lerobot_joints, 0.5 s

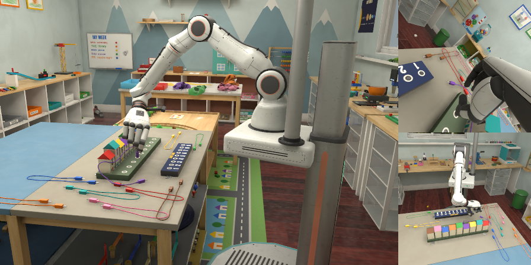R joints -5 50 90 -106 -89 50, 547 218 857, 0 29 -96, -62 75 23, 12, tips 25 43 154, 25 91 157, 9 62 105, -14 57 93, -30 56 83. Torso joints 576. Base. Camera -275 1302 1338, 43 -86 -28, -89 -45 2
{"j1.pos": -4.9, "j2.pos": 50.0, "j3.pos": 89.5, "j4.pos": -105.9, "j5.pos": -88.7, "j6.pos": 50.4, "grip.pos": 9, "thumb_x.pos": 24.6, "thumb_y.pos": 42.9, "thumb_z.pos": 154.4, "index_x.pos": 24.6, "index_y.pos": 90.9, "index_z.pos": 156.7, "middle_x.pos": 9.0, "middle_y.pos": 61.8, "middle_z.pos": 105.2, "ring_x.pos": -14.1, "ring_y.pos": 57.0, "ring_z.pos": 93.2, "little_x.pos": -30.5, "little_y.pos": 56.2, "little_z.pos": 83.4, "t1.pos": 575.8, "forward.pos": 0.0, "left.pos": 0.0, "turn_left.pos": 0.0}

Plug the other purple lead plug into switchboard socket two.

{"j1.pos": -19.4, "j2.pos": 59.5, "j3.pos": 77.0, "j4.pos": -119.3, "j5.pos": -87.2, "j6.pos": 82.6, "grip.pos": 9, "thumb_x.pos": 24.3, "thumb_y.pos": 42.4, "thumb_z.pos": 154.6, "index_x.pos": 25.0, "index_y.pos": 90.7, "index_z.pos": 156.0, "middle_x.pos": 9.2, "middle_y.pos": 62.1, "middle_z.pos": 105.7, "ring_x.pos": -14.1, "ring_y.pos": 56.7, "ring_z.pos": 94.1, "little_x.pos": -30.4, "little_y.pos": 55.0, "little_z.pos": 84.9, "t1.pos": 575.8, "forward.pos": -0.2, "left.pos": -0.1, "turn_left.pos": 0.0}
